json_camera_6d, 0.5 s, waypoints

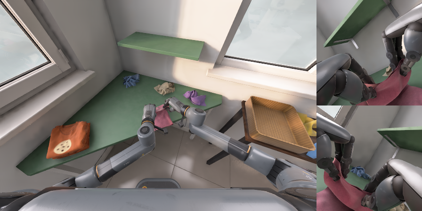R 47 9 689, -49 20 85, -45 -89 -5, 0, tips 16 35 124, 24 49 125, 6 50 125, -13 47 121. L -30 31 668, 7 2 100, 6 100 -2, 0, tips 17 -40 124, 24 -54 126, 6 -51 127, -13 -48 121. Base. Head 0 50. Camera 1407, 0 -64 -77
{"right": {"position": [0.047, 0.009, 0.689], "rotation": [-0.748, 0.406, -0.524, -0.451, -0.891, -0.047], "gripper": 0.000, "thumb": [0.016, 0.035, 0.124], "index": [0.024, 0.049, 0.125], "middle": [0.006, 0.050, 0.125], "ring": [-0.013, 0.047, 0.121]}, "left": {"position": [-0.030, 0.031, 0.668], "rotation": [0.996, -0.057, -0.064, 0.056, 0.998, -0.020], "gripper": 0.000, "thumb": [0.017, -0.040, 0.124], "index": [0.024, -0.054, 0.126], "middle": [0.006, -0.051, 0.127], "ring": [-0.013, -0.048, 0.121]}, "base": [0.000, 0.000, 0.000], "head": [0.001, 0.881]}

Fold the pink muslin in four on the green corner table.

{"right": {"position": [0.060, 0.049, 0.690], "rotation": [-0.742, 0.447, -0.499, -0.421, -0.891, -0.171], "gripper": 0.000, "thumb": [0.021, 0.067, 0.110], "index": [0.023, 0.031, 0.117], "middle": [0.006, 0.040, 0.120], "ring": [-0.013, 0.047, 0.121]}, "left": {"position": [-0.017, 0.074, 0.669], "rotation": [0.999, -0.024, -0.034, 0.027, 0.995, 0.099], "gripper": 0.000, "thumb": [0.021, -0.071, 0.109], "index": [0.022, -0.033, 0.117], "middle": [0.006, -0.038, 0.120], "ring": [-0.013, -0.048, 0.121]}, "base": [0.000, 0.000, 0.000], "head": [0.001, 0.881]}
